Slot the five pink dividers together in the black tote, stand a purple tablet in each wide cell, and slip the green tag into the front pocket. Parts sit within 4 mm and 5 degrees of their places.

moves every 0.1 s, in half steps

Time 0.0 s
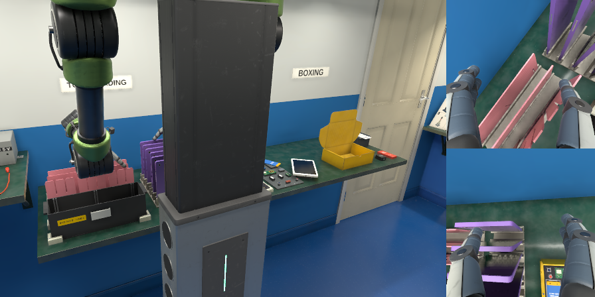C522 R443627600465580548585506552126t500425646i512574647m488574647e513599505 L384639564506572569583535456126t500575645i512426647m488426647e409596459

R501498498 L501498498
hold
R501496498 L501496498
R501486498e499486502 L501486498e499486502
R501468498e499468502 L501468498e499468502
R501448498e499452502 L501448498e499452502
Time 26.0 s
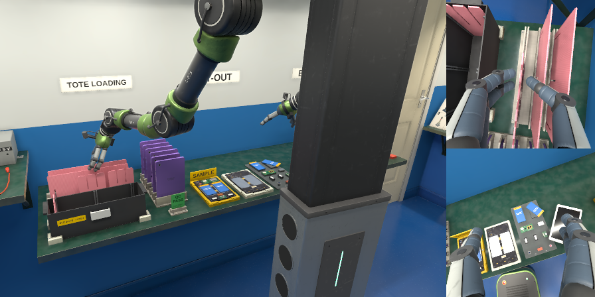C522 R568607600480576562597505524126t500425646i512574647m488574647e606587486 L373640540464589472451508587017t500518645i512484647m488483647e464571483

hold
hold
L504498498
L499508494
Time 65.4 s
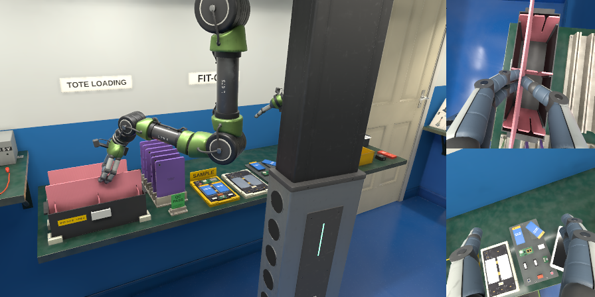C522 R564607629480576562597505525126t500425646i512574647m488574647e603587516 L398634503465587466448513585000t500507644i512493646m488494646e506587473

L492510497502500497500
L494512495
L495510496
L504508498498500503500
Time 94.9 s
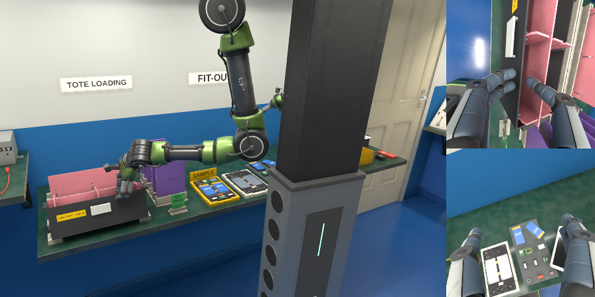C522 R564607629480576562597505525126t500425646i512574647m488574647e603587516 L412647500465593508455475586016t500517645i512484647m488485646e525584474

L507506485508500503500m500499501
L506504489505500504500
hold
hold
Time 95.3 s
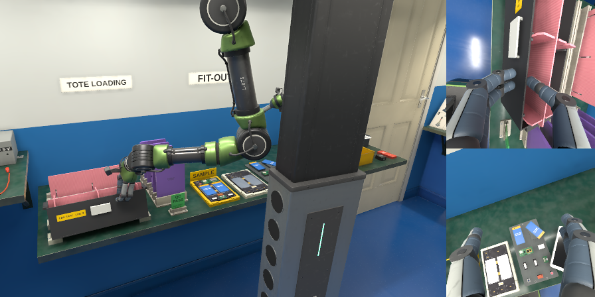C522 R564607629480576562597505525126t500425646i512574647m488574647e603587516 L413648498463592512455471585017t500518645i512484647m488484647e526584476

hold
hold
L500486500t500509500i500491500m500491500
L499472502t500520500i500483500m500483500
L496456505t500529499i500475500m500475500
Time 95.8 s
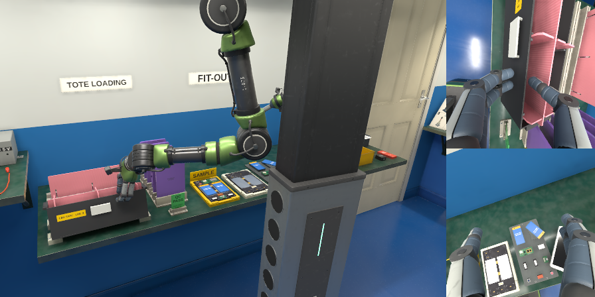C522 R564607629480576562597505525126t500425646i512574647m488574647e603587516 L413647498463592512456471585031t500525645i512478647m488478647e526584475

L495448506t500528500i500472500m500472500
L488450508497500498500t500526500i500471500m500471500
L481456511492500494500t500525500i500471499m500471499
L472468513486500492500t500524500i500476500m500476500
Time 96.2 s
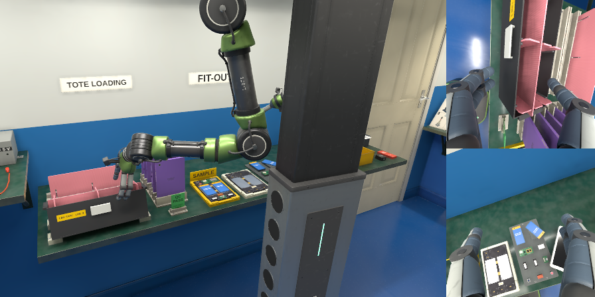C522 R564607629480576562597505525126t500425646i512574647m488574647e603587516 L412639500464593511455473585097t500558646i512444648m488444648e525584475

L464480513483500489500
L462490513480500487500i500490499m500490499
L460496512480500487500
L460498512477500487500
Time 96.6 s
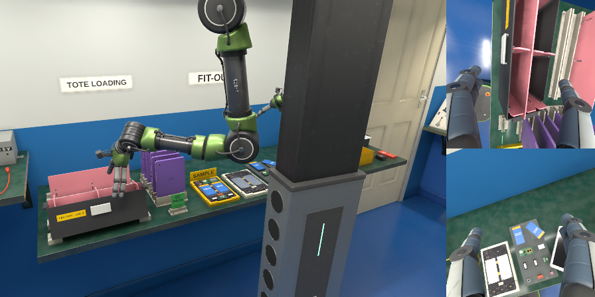C522 R564607629480576562597505525126t500425646i512574647m488574647e603587516 L406637502470595501454484587126t500575646i512427647m488427647e516586473

L460498512479500488500
L462498513479500488500i500499500m500499500
L462498513479500488500
L462500513477500487500
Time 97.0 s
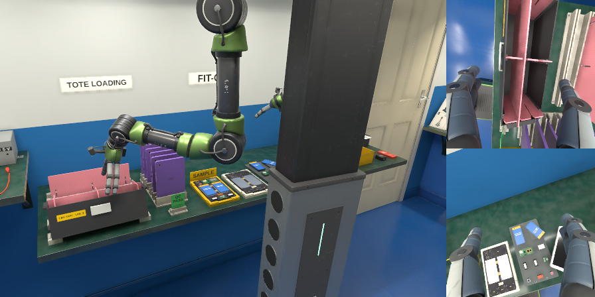C522 R564607629480576562597505525126t500425646i512574647m488574647e603587516 L400637504476597490453498588126t500575646i512426646m488426646e506587474

L462500513478500485500
L463502511480500487500
L467504509482500488500
L473506504485500490500
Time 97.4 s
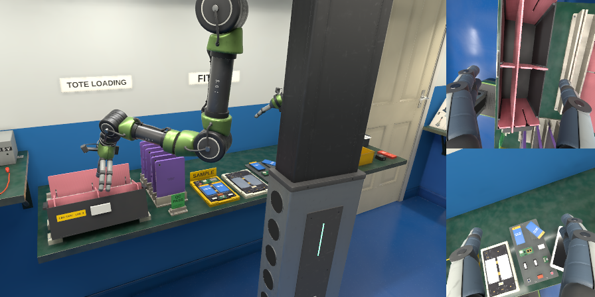C522 R564607629480576562597505525126t500425646i512574647m488574647e603587516 L394638505483596479454511588126t500575646i512426646m488426646e494587477

L480506502488500493500
L487506500489500494500
L489508501491500495500
L490508500491500495500
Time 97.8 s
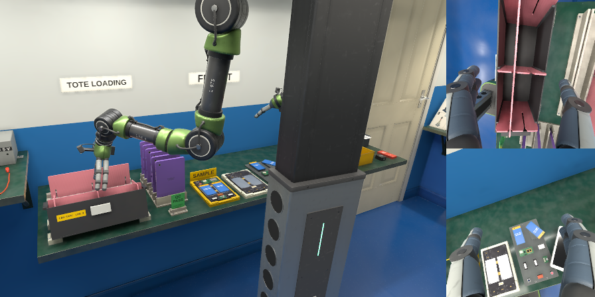C522 R564607629480576562597505525126t500425646i512574647m488574647e603587516 L391639506487595473454518587126t500575646i512426646m488426646e489587479

L490508500491500495500
L491508498491500495500
L494508498
L496504499497500498500
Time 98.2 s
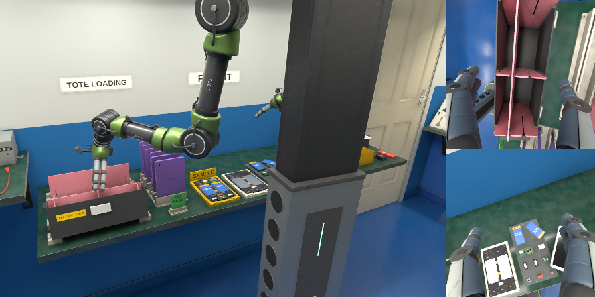C522 R564607629480576562597505525126t500425646i512574647m488574647e603587516 L389640506489594468455524586126t500575646i512426646m488426646e485586481

hold
hold
hold
L504512495
L505526491498500499500
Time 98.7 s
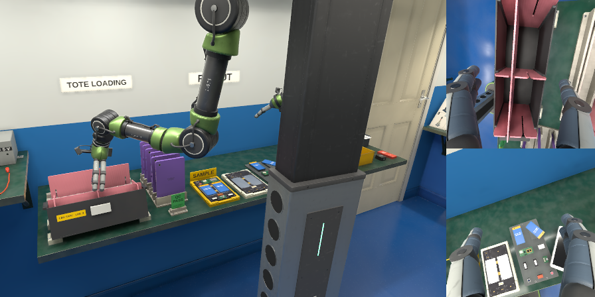C522 R564607629480576562597505525126t500425646i512574647m488574647e603587516 L389641506490594467455525586126t500575646i512426646m488426646e485586481

L507542488
L506548487
L507544488
L506538489
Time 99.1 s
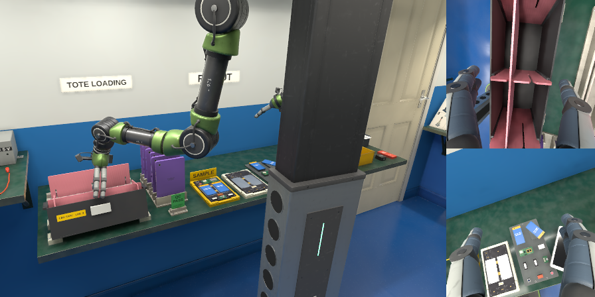C522 R564607629480576562597505525126t500425646i512574647m488574647e603587516 L390648504490594466455526586126t500575646i512426646m488426646e485586481

L506530492
L503522492
L504514495
hold
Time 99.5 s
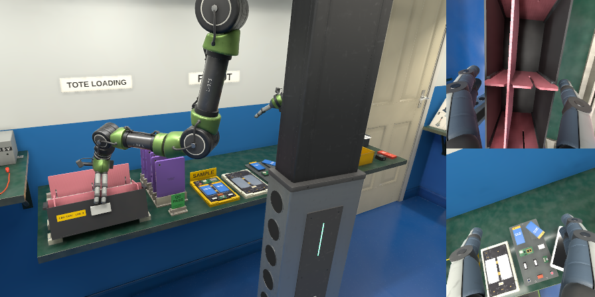C522 R564607629480576562597505525126t500425646i512574647m488574647e603587516 L390652503491594466455526585126t500575646i512426646m488426646e485586480

hold
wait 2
Lt500495500i500505500m500505500
hold
Li500505500m500505500
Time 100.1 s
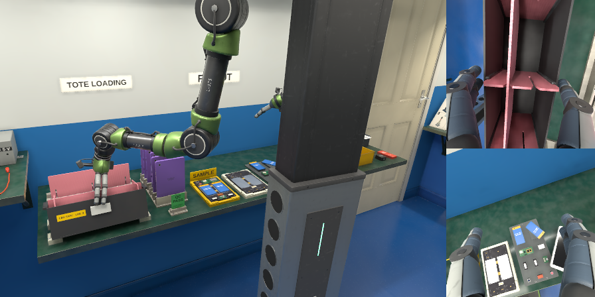C522 R564607629480576562597505525126t500425646i512574647m488574647e603587516 L390653503490594466455526586126t500573646i512428647m488428647e485586480

Lt500496500i500505500m500505500
Lt500496500i500505500m500505500
Lt500496500i500505500m500505500
Lt500496500i500504500m500504500
Lt500496500i500504500m500504500
Lt500496500i500504500m500504500
Lt500501500i500499500m500501500
Lt500491501i500507501m500506501
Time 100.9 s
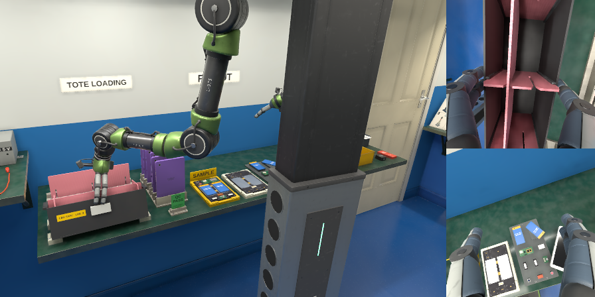C522 R564607629480576562597505525126t500425646i512574647m488574647e603587516 L390653503490594466455526586108t500563646i512439647m488439647e485586480

Lt500481502i500514502m500514502
Lt500472502i500521502m500521502
Li500521502m500521502
Lt500473501i500523501m500523501
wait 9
L501494498
L500490500
L498490506504500501500
L494490513508500503500
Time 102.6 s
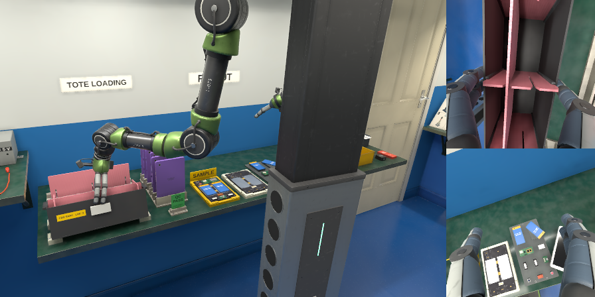C522 R564607629480576562597505525126t500425646i512574647m488574647e603587516 L390652503491594467455526586105t500561646i512439647m488439647e485586480

L491492518509500505500
L491492518511500506500
L494492513511500506500
L498492509511500506500
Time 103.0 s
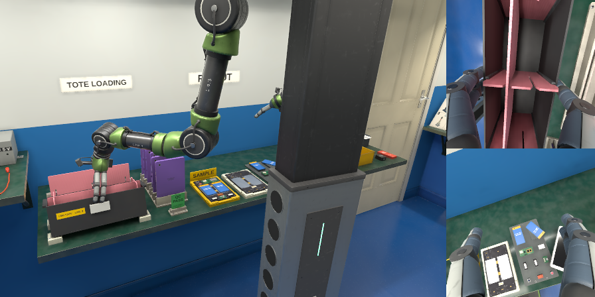C522 R564607629480576562597505525126t500425646i512574647m488574647e603587516 L388652506488595472455520587105t500561646i512439647m488439647e485586480

L500492503508500506500
L503492500506500505500
hold
hold
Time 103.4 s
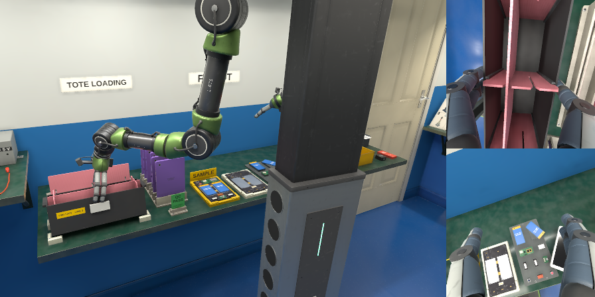C522 R564607629480576562597505525126t500425646i512574647m488574647e603587516 L388651507486596476454515588105t500561646i512439647m488439647e487586480

hold
hold
L501498498503500500500
L502498497504500501500
L504500495508500503500
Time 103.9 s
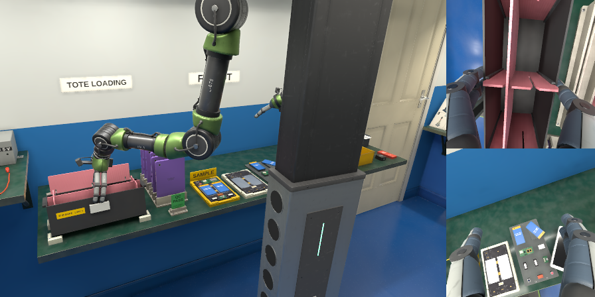C522 R564607629480576562597505525126t500425646i512574647m488574647e603587516 L388651507485596477454514588105t500561646i512439647m488439647e487586479

L506500492509500505500
L507502491509500505500
L507502491509500505500
L507504491509500505500
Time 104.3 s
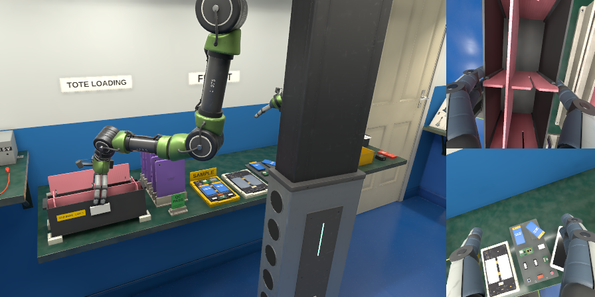C522 R564607629480576562597505525126t500425646i512574647m488574647e603587516 L389652506483597482454508588105t500561646i512439647m488439647e489587478

L507504491509500505500
L507506491509500505500
L506506492
L505508494505500504500
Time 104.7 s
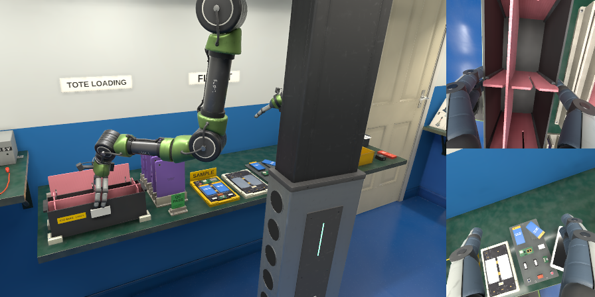C522 R564607629480576562597505525126t500425646i512574647m488574647e603587516 L389654504481597486454503589105t500561646i512439647m488439647e492587478

L504508495503500502500
L504508495503500502500
hold
L502502497502500501500
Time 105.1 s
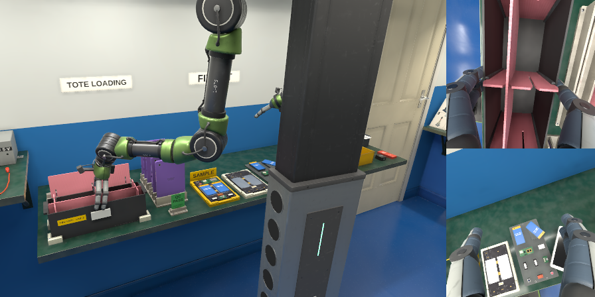C522 R564607629480576562597505525126t500425646i512574647m488574647e603587516 L390655504480597488454501589105t500561646i512439647m488439647e493587477

hold
hold
L504498498
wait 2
L503500500t500480502i500517502m500518502
Lt500493501i500506501m500506501
Lt500501500i500499500m500499500
L501500498t500502500i500498500m500498500
Lt500503500i500497500m500497500
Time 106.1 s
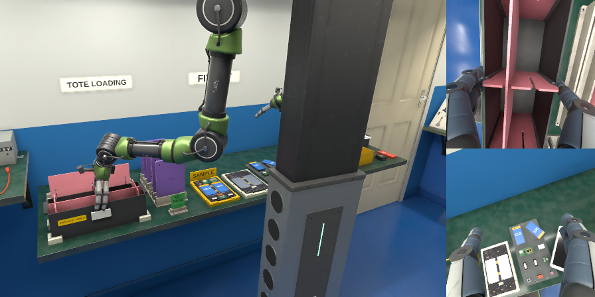C522 R564607629480576562597505525126t500425646i512574647m488574647e603587516 L390655504480597488454501589110t500564645i512437646m488437646e493587477

Lt500504500i500496500m500496500
Lt500509500i500492500m500492500
hold
Lt500505500i500496500
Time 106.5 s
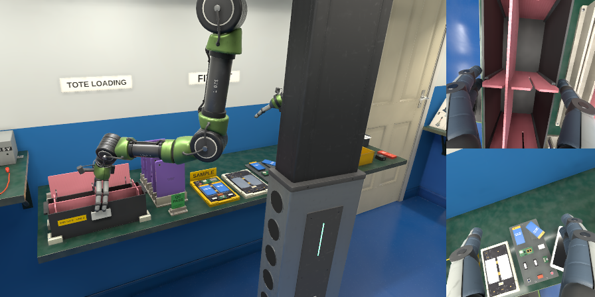C522 R564607629480576562597505525126t500425646i512574647m488574647e603587516 L390656504480597488454501589126t500573645i512428646m488428646e493587477

hold
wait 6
L501484498
L501468498
L501448498
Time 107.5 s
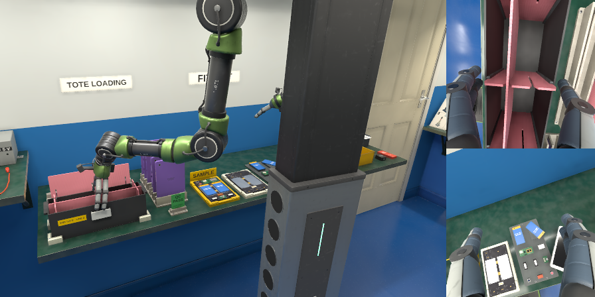C522 R564607629480576562597505525126t500425646i512574647m488574647e603587516 L390653504480597488454501589126t500573645i512428646m488428646e493587477

L504436498
L504432498
L501436498
L501454498
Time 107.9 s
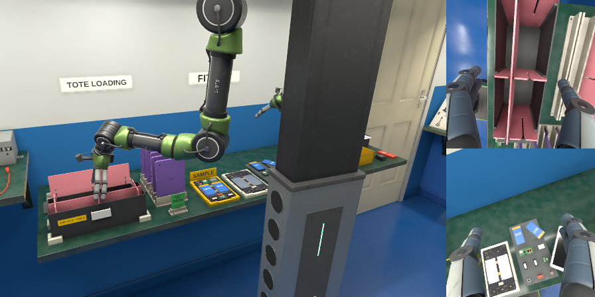C522 R564607629480576562597505525126t500425646i512574647m488574647e603587516 L390644504479597488454501589126t500573645i512428646m488428646e494587477

hold
L501488498
hold
hold
hold
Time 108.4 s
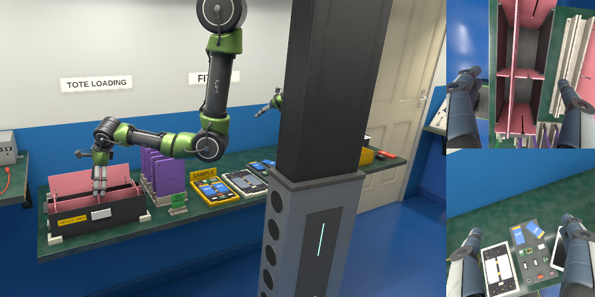C522 R564607629480576562597505525126t500425646i512574647m488574647e603587516 L390641504480597488454501589126t500573645i512428646m488428646e494587477

L497494513499500502500t500495500i500505500m500505500
L490490528498500503500t500487500i500513500m500513500
L485488544496500505500
L483486550496498505500t500488500i500512500m500512500
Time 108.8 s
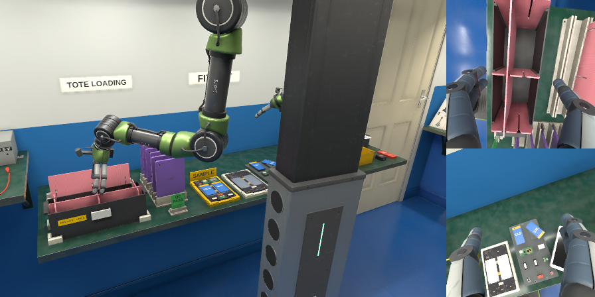C522 R564607629480576562597505525126t500425646i512574647m488574647e603587516 L389640506479597487454502589111t500565646i512437647m488437647e492587478

L483486553496498505500t500488500i500512500m500512500
L483484553496498505500t500488500i500512500m500512500
L483484553496500505500t500488500i500512500m500512500
L483486553496500505500t500488500i500512500m500512500
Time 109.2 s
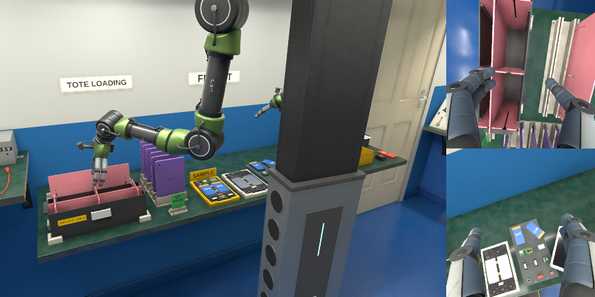C522 R564607629480576562597505525126t500425646i512574647m488574647e603587516 L386638516476596484453503588080t500549646i512452647m488452647e489587480

L482488555496500505500t500488500i500512500m500512500
L482492555496498505500t500488500i500512500m500512500
L482492555496498505500t500488500i500512500m500512500
L483496553495500503500t500488500i500512500m500512500
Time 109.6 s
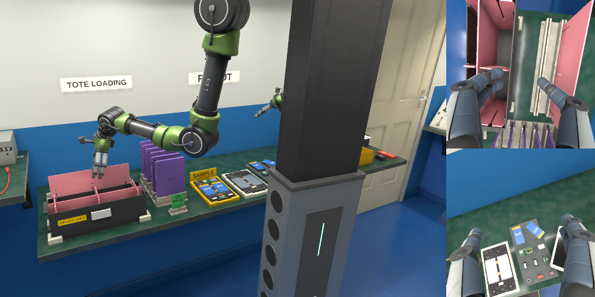C522 R564607629480576562597505525126t500425646i512574647m488574647e603587516 L383637524474595482452504588053t500535646i512466647m488465647e484586483

L483496550495500503500t500488500i500512500m500512500
L484500549496500505500t500488500i500512500m500512500
L483500548496500505500t500495500i500505500m500505500
L484502546496500505500t500493498i500505499m500505499
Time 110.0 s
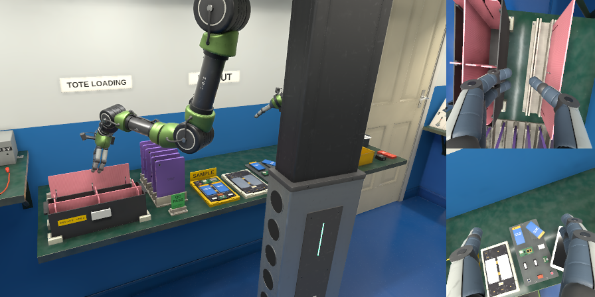C522 R564607629480576562597505525126t500425646i512574647m488574647e603587516 L380637531473594480452505587029t500523646i512477647m488477647e480585487

L485504547496500505500t500496500i500503500m500503500
L487506546496498505500t500495498i500504499m500504499
L487508546496498505500t500488496i500510497m500510497
L485508544496498505500t500499500i500501500m500501500
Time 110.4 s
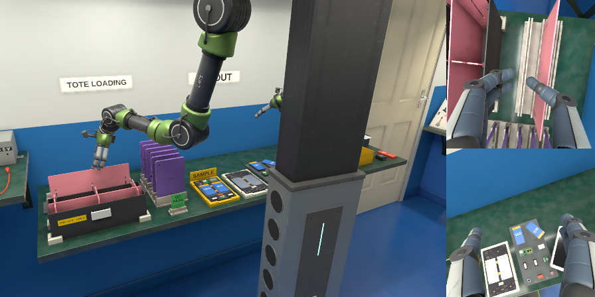C522 R564607629480576562597505525126t500425646i512574647m488574647e603587516 L377638540470593477451506587016t500516644i512483646m488482646e476583491

L485510544496500505500t500493498i500506498m500506498
L485510544496500505500t500505503i500498502m500498502
L487510546496500505500t500497499i500503499m500503499
L486510543t500505503i500498502m500498502
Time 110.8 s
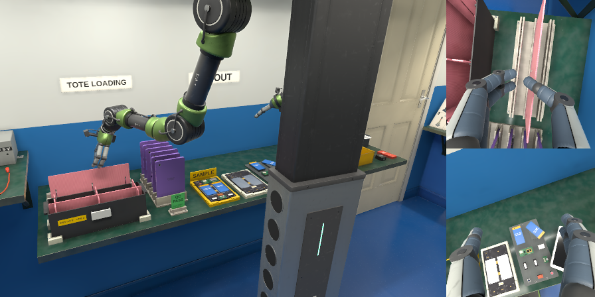C522 R564607629480576562597505525126t500425646i512574647m488574647e603587516 L374640547468591475451507587012t500514644i512485646m488485646e471581496

L487508538498500503500t500504501
L491506531
L495502519499500502500
hold
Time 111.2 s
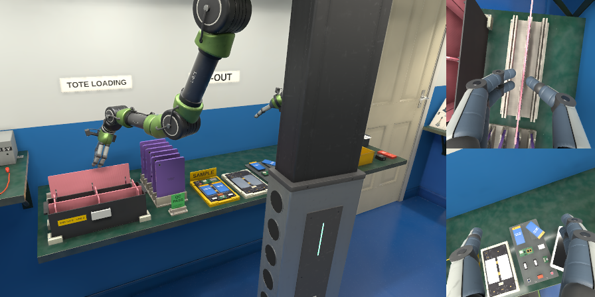C522 R564607629480576562597505525126t500425646i512574647m488574647e603587515 L373641552467591473450508587017t500518645i512484647m488484647e468579500

hold
hold
L500512503499500502500
L499526504
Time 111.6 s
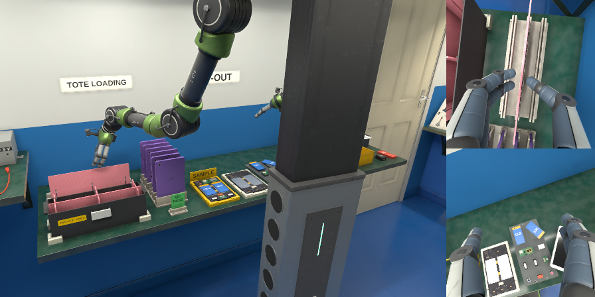C522 R564607629480576562597505525126t500425646i512574647m488574647e603587515 L372641553467591473450508586017t500518645i512484647m488484647e468578500

L499538504
L499540502
L500538500
L501532498
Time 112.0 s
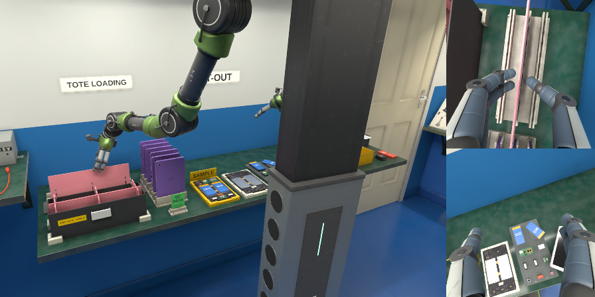C522 R564607629480576562597505525126t500425646i512574647m488574647e603587515 L372648554467590472450508586017t500518645i512484647m488484647e466577502

L502522497
hold
hold
L503500500
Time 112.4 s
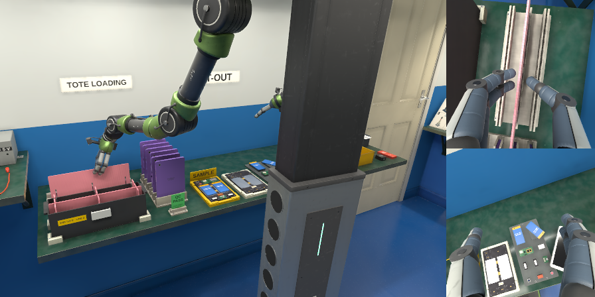C522 R564607629480576562597505525126t500425646i512574647m488574647e603587515 L372651553467590472450508586017t500518645i512484647m488484647e466577502

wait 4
L501496498
hold
hold
hold
L502496497
L503496492
hold
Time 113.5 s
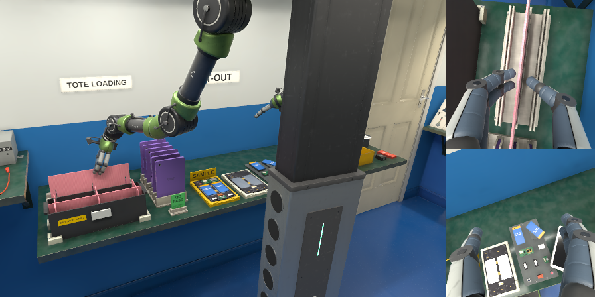C522 R564607629480576562597505525126t500425646i512574647m488574647e603587515 L372650553467590473450508586017t500518645i512484647m488484647e466577502

hold
hold
hold
L502498497t500496500i500505500m500505500
Li500506500m500506500
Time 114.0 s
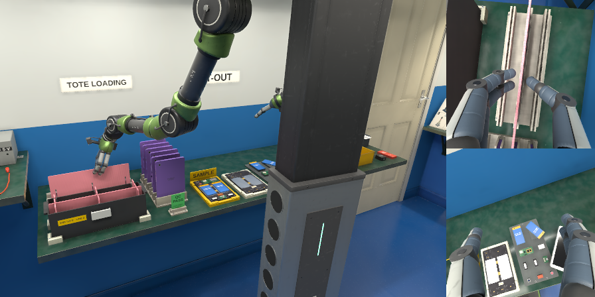C522 R564607629480576562597505525126t500425646i512574647m488574647e603587515 L372650553467590473450508586016t500517645i512484647m488484647e466577502

Lt500496501
L502496497t500496500i500506499m500506499
Lt500495500i500506500m500506500
Lt500494500i500505500m500506500
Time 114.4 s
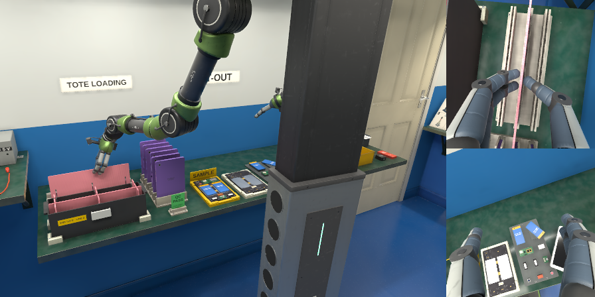C522 R564607629480576562597505525126t500425646i512574647m488574647e603587515 L372650552467590473450508586004t500512646i512491647m488491647e466577501

Lt500495500i500505500m500505500
L501496498t500495498i500504498m500504498
L501484498t500484491i500513493m500513493
L502466497t500474483i500521488m500521488
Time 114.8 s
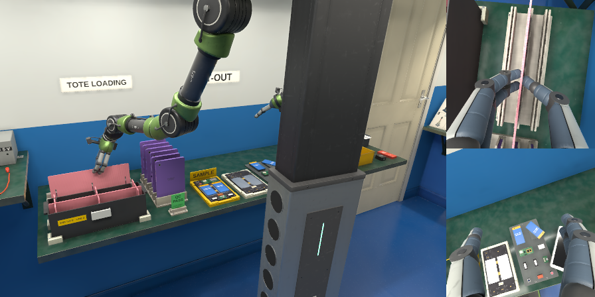C522 R564607629480576562597505525126t500425646i512574647m488574647e603587515 L372650552467590473450508586000t500509645i512494647m488494647e466578501

L504444495t500472482i500523487m500523487
L506426489i500523487m500523487
L514408476
L521396461498500499500
